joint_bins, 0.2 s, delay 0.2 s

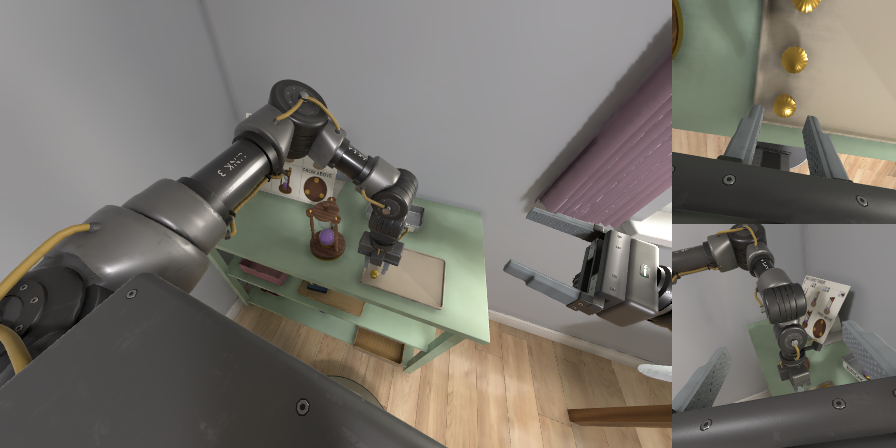R joints 33 45 -7 137 -54 10 -99, 426 -134 1184, 25 97 -7, 97 -24 8, 110. L joints 96 7 -121 99 -59 2 4, 480 78 866, 0 0 -100, 4 -100 0, 40. Torso joints 758. Camera 120 34 1451, 59 29 -75, 44 -90 0

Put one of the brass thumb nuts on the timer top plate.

128 128 128 128 128 128 128 255 122 127 126 123 130 125 125 93 128
